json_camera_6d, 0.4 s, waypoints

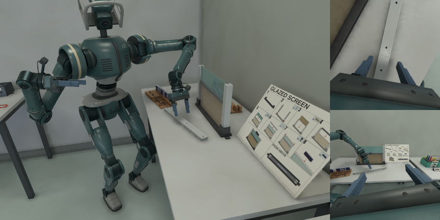R -360 -113 913, 99 4 14, 13 18 -98, 110. L 97 14 1224, 20 97 12, -89 23 -40, 66. Base. Camera 608, -5 -90 -43
{"right": {"position": [-0.360, -0.113, 0.913], "rotation": [0.067, -0.983, -0.173, 0.127, 0.180, -0.975], "gripper": 0.110}, "left": {"position": [0.097, 0.014, 1.224], "rotation": [0.412, 0.026, -0.911, -0.890, 0.227, -0.396], "gripper": 0.066}, "base": [0.000, 0.000, 0.000]}

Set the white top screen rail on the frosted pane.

{"right": {"position": [-0.360, -0.113, 0.913], "rotation": [0.067, -0.983, -0.173, 0.127, 0.180, -0.975], "gripper": 0.110}, "left": {"position": [0.103, 0.061, 1.239], "rotation": [0.411, 0.030, -0.911, -0.889, 0.234, -0.393], "gripper": 0.066}, "base": [0.000, 0.000, 0.000]}
